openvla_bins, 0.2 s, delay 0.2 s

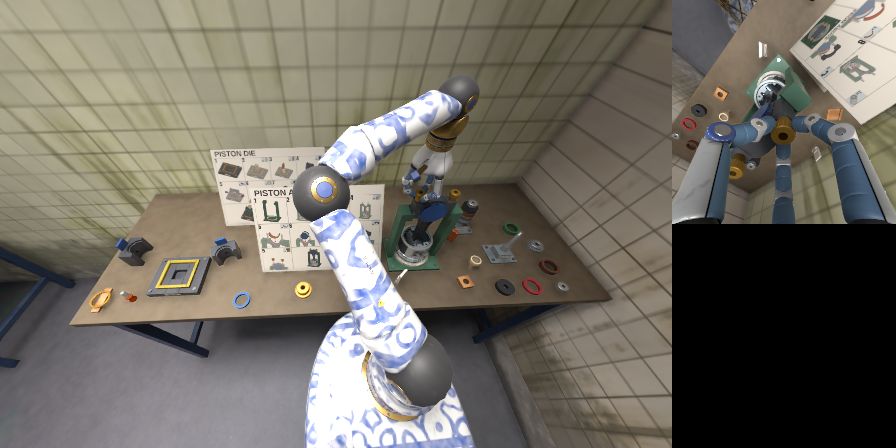R 235 -85 625, 2 63 78, -32 -73 60, 21, tips 0 -19 145, 16 9 145, -16 9 146. Base. Camera 752, 0 -63 -78

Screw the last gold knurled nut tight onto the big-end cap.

128 129 128 129 176 187 11 128 128 128 128 128 128 128 128 128 128 128 128
